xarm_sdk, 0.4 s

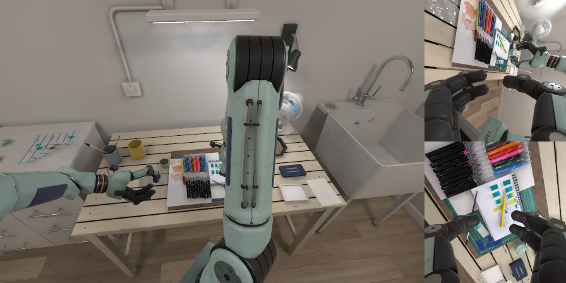R 349 -588 131, 16 -16 -97, 32 -92 21, 60, tips 0 -42 168, 15 41 169, -15 41 169. L 465 -273 215, -32 -75 -58, -23 -53 82, 28, tips 0 26 158, 15 -25 160, -15 -24 160. Camera 22 -66 838, 46 -58 -67, -78 -62 0
right.set_servo_cartesian([349.5, -588.0, 131.3, 168.0, -5.5, 20.5])
right.set_gripper_position(335)
right.move_thumb(0.0, -42.0, 168.0)
right.move_index(15.2, 40.6, 169.2)
right.move_middle(-15.2, 40.6, 169.2)
left.set_servo_cartesian([465.0, -272.9, 215.3, 125.2, -0.1, -23.0])
left.set_gripper_position(153)
left.move_thumb(0.0, 25.7, 158.4)
left.move_index(15.2, -24.5, 159.7)
left.move_middle(-15.2, -24.1, 159.9)

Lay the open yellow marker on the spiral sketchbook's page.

right.set_servo_cartesian([338.1, -573.4, 147.9, 164.1, -5.9, 21.0])
right.set_gripper_position(330)
right.move_thumb(0.0, -41.7, 168.1)
right.move_index(15.2, 40.5, 169.4)
right.move_middle(-15.2, 40.1, 168.9)
left.set_servo_cartesian([464.9, -272.6, 215.4, 125.2, -0.1, -23.0])
left.set_gripper_position(154)
left.move_thumb(0.0, 25.6, 158.5)
left.move_index(15.2, -24.4, 159.8)
left.move_middle(-15.2, -24.4, 159.2)
